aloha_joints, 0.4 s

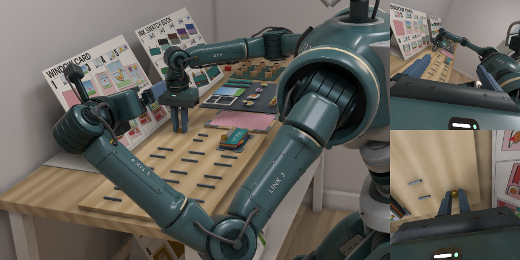R joints 75 36 -79 78 -102 90 -47, 544 -212 27, 0 -1 -100, 100 -4 0, 17. L joints 27 45 21 96 -48 100 -25, 390 317 311, 8 -99 -7, -94 -10 33, 110. Torso joints 330. Base. Camera -123 1216 652, 37 -85 -37, -92 -38 -5
[0.469, 0.790, 0.372, 1.672, -0.838, 1.752, -0.440, 1.00, 1.312, 0.624, -1.381, 1.362, -1.788, 1.566, -0.812, 0.15, 0.330, 0.000, 0.000, 0.000]

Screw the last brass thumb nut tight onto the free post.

[0.469, 0.790, 0.372, 1.673, -0.838, 1.752, -0.440, 1.00, 1.402, 0.645, -1.356, 1.408, -1.728, 1.659, -1.037, 0.07, 0.330, 0.000, 0.000, 0.000]
